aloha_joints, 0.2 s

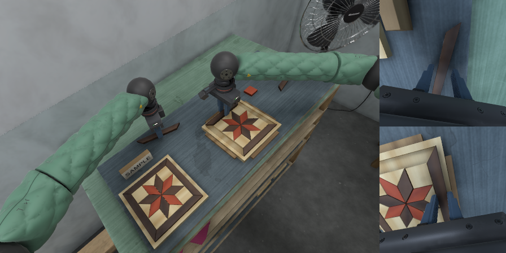R joints 63 59 -61 112 -101 100 -39, 719 -354 58, 0 0 -100, 100 -6 0, 20. L joints 94 11 -101 78 -85 80 135, 857 -122 46, 0 0 -100, 94 -35 0, 37. Torso joints 584. Camera 381 62 668, 50 -35 -79, -70 -70 -13
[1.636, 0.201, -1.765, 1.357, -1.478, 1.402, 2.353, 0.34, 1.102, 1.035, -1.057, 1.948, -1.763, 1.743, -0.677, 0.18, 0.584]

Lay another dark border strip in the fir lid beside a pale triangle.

[1.630, 0.202, -1.768, 1.359, -1.484, 1.395, 2.355, 0.34, 1.097, 1.037, -1.058, 1.953, -1.767, 1.738, -0.675, 0.10, 0.584]
